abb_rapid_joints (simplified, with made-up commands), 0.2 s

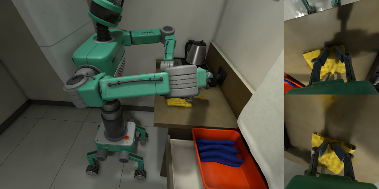R joints 104 6 58 78 -55 -54 -123, 526 17 791, -9 24 -97, -1 -97 -24, 23. L joints 94 18 75 115 -101 -78 98, 402 46 788, 14 0 -99, 1 100 0, 21. Torso joints 219. Base. Camera 287 -686 1400, -7 76 -64, 100 8 -1
T_ROB_R: MoveAbsJ [103.8,5.6,57.7,78.2,-54.9,-54.1,-123.4], v10, fine, tool0;
T_ROB_R: g_MoveTo 22.8;
T_ROB_L: MoveAbsJ [93.7,18.1,75.4,115.0,-101.0,-77.5,98.2], v10, fine, tool0;
T_ROB_L: g_MoveTo 20.8;
Set_torso [219.0];
Set_base [0.0,0.0,0.0];

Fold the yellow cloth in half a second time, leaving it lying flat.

T_ROB_R: MoveAbsJ [103.5,5.5,57.7,78.0,-54.9,-54.1,-123.6], v10, fine, tool0;
T_ROB_R: g_MoveTo 21.9;
T_ROB_L: MoveAbsJ [93.5,18.1,75.3,114.9,-101.1,-77.4,98.1], v10, fine, tool0;
T_ROB_L: g_MoveTo 21.1;
